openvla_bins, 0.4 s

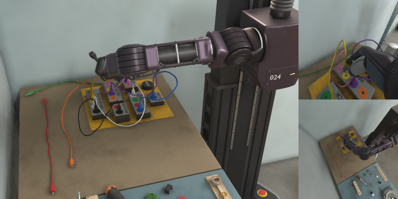R -160 -92 1509, -41 38 83, 76 -36 54, 1, tips 13 30 104, 15 49 107, 6 38 53, -8 36 47, -19 35 42. Base. Camera 829, -1 -84 -55

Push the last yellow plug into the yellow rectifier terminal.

128 132 131 123 128 129 0 129 125 129 128 130 129 128 128 128 128 128 128 128 128 128 128 128 128
